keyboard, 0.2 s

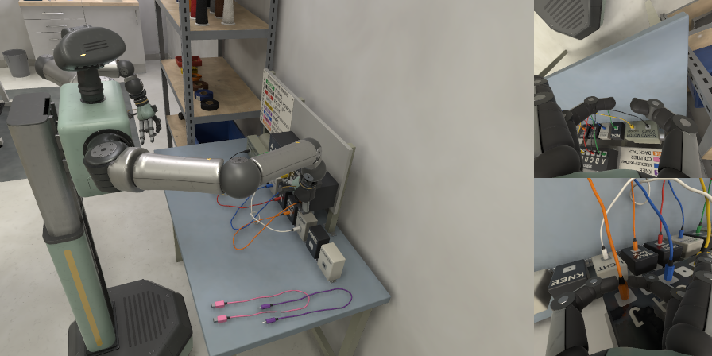R 176 839 1018, -7 92 40, -32 -40 86, 10, tips 0 -15 128, 23 97 134, 0 13 130, -23 96 134. L -445 865 1487, 36 92 -14, 15 9 98, 18, tips 0 19 129, 23 -101 131, 0 -17 130, -23 -96 135. Base. Camera 1020, 4 59 81, 100 -8 0

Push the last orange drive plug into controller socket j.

R> z10 thumb 0 -2 0 index 0 2 -1 ring 0 3 -3
